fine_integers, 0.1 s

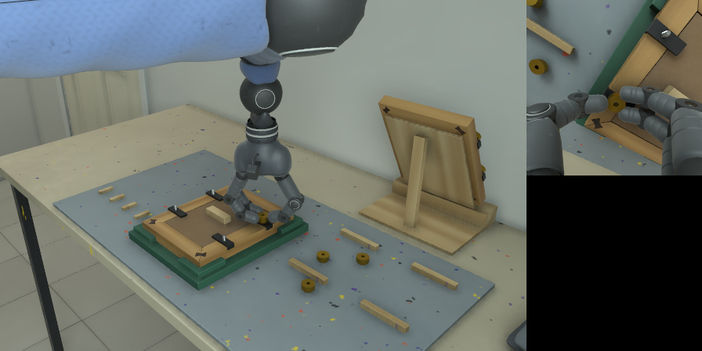R 778 -243 61, 1 0 -100, -50 87 -1, 14, tips 0 -20 158, 15 16 159, -15 17 160. Base. Camera 154 -921 614, 61 66 -44, 73 -68 -1
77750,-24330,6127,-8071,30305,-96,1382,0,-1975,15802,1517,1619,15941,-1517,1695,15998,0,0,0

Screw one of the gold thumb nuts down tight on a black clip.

77691,-24255,6066,-1322,31357,42,0,0,-1588,15605,1517,1430,15821,-1517,1443,15870,2,1,5
